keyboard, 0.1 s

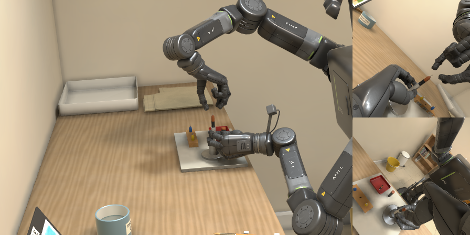R 76 566 1678, 0 100 0, 92 0 39, 26, tips 15 26 124, 24 67 126, 7 67 125, -10 40 66, -21 39 59. L 78 658 1666, -56 9 83, 83 0 56, 6, tips 16 -35 124, 24 -56 126, 6 -57 125, -10 -43 56, -22 -42 51. Base. Camera 741, -2 34 94, 100 6 0

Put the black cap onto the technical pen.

R> d4 r1 w7 q8 L> x6
